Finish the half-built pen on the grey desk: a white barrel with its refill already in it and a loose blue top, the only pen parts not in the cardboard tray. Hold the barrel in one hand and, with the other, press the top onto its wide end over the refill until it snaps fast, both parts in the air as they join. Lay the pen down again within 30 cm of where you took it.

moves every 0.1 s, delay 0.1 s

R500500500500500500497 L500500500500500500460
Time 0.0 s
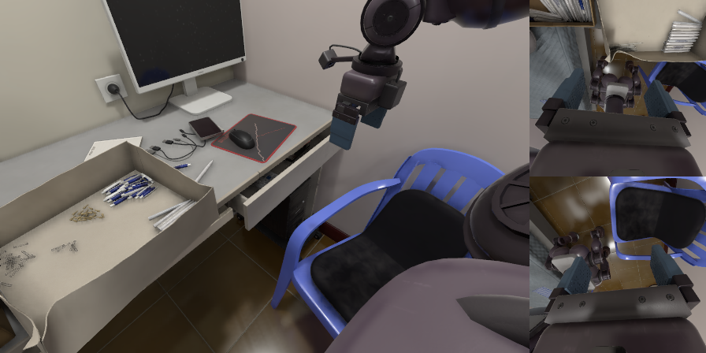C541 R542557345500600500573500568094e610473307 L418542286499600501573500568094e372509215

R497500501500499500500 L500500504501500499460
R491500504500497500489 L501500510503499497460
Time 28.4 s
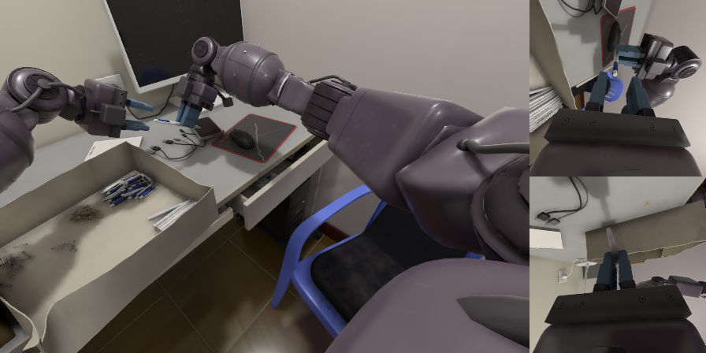C542 R448579388461581456574500433008e536552356 L432561368553553566533415542033e396547251

R515521495515523482500 L479476473
R515529491515525479500 L482479477
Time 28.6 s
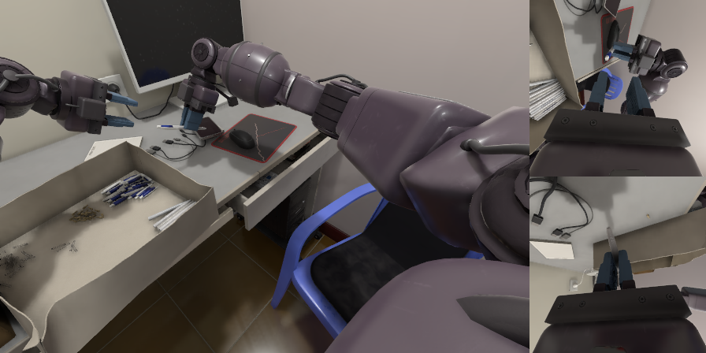C541 R451582388465589471563499423008e542552357 L427556362553553566533415541033e391546246

R514534488513524479500 L485483482
R511539487509518484500 L489488488
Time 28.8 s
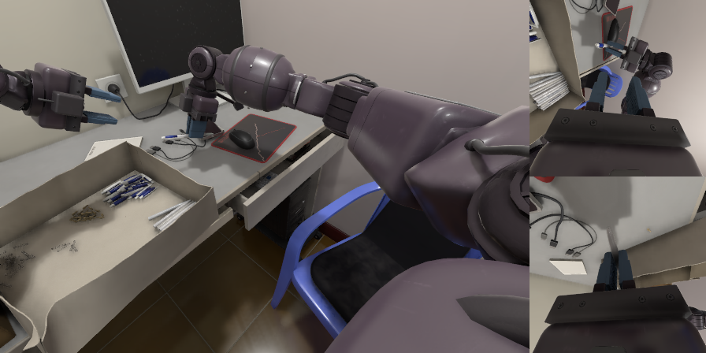C541 R454588386475596486548500412008e544552357 L423552358553553566533415542033e387545243

R508542490505511490500 L494493493
R505539493502505495500 L498497497
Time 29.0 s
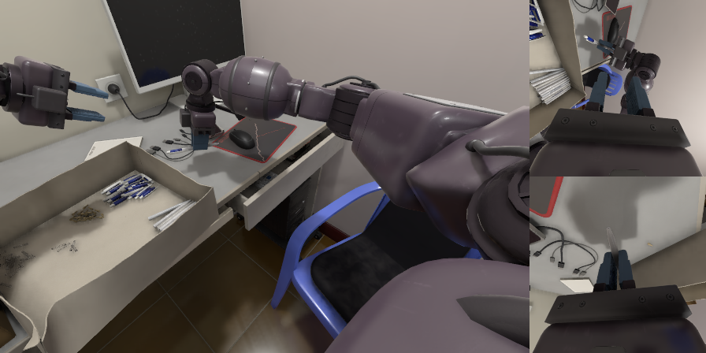C541 R456597383484599494538500407008e545555356 L421550355553553566533415542033e386544242

R502531496
R500519498e500505498
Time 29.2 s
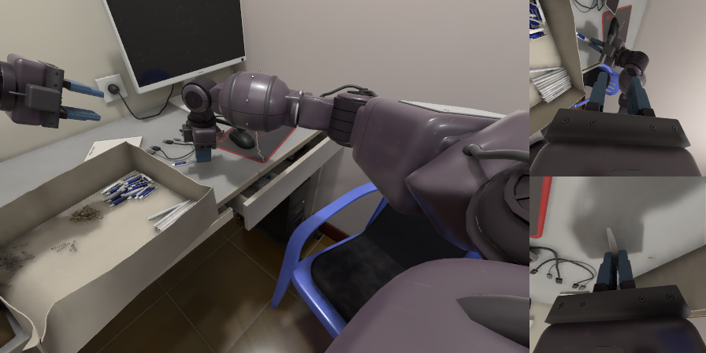C542 R457604382487599495535500406008e545558355 L421549355553553566533415542033e386544241

R500512499
R500505500
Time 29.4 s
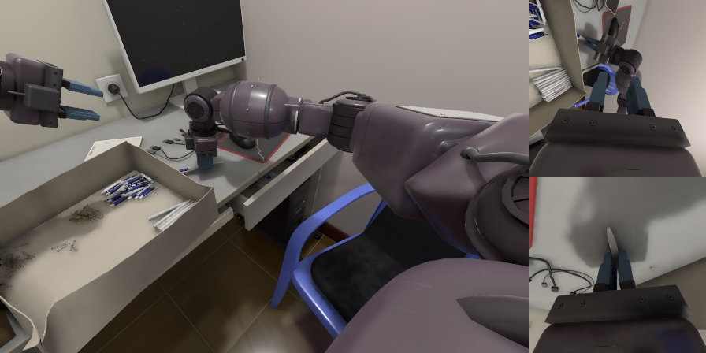C541 R457608382487599495535500406008e544558355 L421549355553553566533415542033e386544241

R500504500
hold
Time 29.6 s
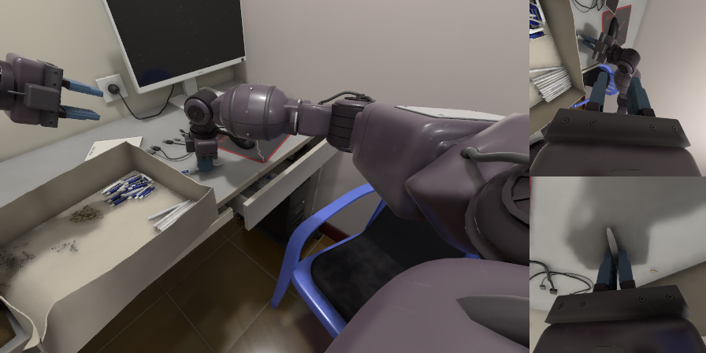C541 R457609382487599495535500406008e544559355 L421549355553553566533415542033e386544241

hold
hold
